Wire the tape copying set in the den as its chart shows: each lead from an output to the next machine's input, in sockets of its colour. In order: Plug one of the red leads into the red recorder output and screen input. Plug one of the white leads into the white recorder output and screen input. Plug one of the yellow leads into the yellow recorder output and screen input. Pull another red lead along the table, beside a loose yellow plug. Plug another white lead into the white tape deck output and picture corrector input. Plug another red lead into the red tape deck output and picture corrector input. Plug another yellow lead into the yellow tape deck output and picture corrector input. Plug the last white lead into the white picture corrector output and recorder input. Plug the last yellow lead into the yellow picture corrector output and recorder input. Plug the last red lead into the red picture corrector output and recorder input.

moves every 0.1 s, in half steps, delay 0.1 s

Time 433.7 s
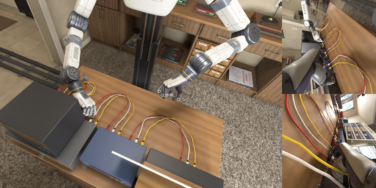C552 R447687350488584447592490462001t517534607i519556609m507545563r490543556l478542551e423624459 L547654360498584446598490481018t516476607i517430608m506456575r490460566l478461559e637600425

Rt502514493i502488492
Rt502516491i503486491
R498500496t502518490i503485490
hold
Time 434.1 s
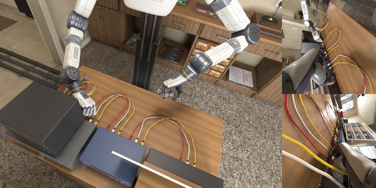C552 R447687350488584447592489462001t517534607i518556608m507545563r490543556l478542551e423624459 L547654360498584446598490481018t516476607i517430608m506456575r490460566l478461559e637600425

hold
Ri503484490
hold
hold
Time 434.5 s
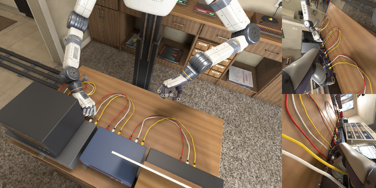C552 R447687350488584447592489462001t517534607i519556609m507545563r490543556l478542551e423624459 L547654360498584446598490481018t516476607i517430608m506456575r490460566l478461559e637600425

hold
R498502496
hold
hold
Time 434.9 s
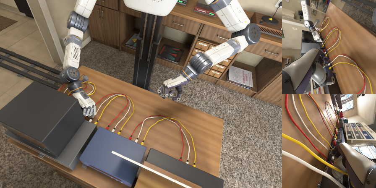C552 R447688350488584447592489462001t517534608i518556609m507545563r490543556l478542551e423624459 L547654360498584446598490481018t516476607i517430608m506456575r490460566l478461559e637600425

hold
R498500494
R498500492
hold
hold
